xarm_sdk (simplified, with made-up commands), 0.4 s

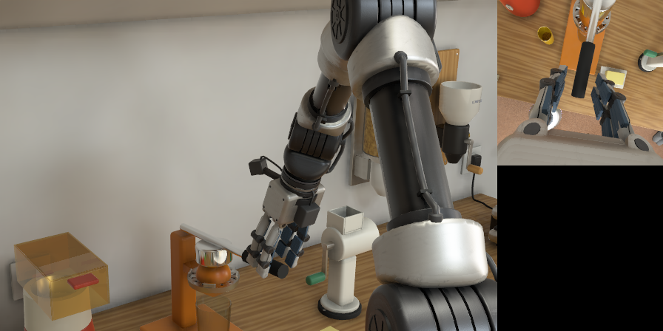R 244 -521 1194, 25 -23 -94, -68 -74 0, 53. Camera 123 588 1726, 14 -94 -31, -99 -15 2
arm.set_servo_cartesian([244.0, -521.0, 1193.9, -179.9, -20.2, -42.7])
arm.set_gripper_position(375)

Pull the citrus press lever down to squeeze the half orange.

arm.set_servo_cartesian([224.3, -503.6, 1267.2, -180.2, -19.9, -42.6])
arm.set_gripper_position(783)
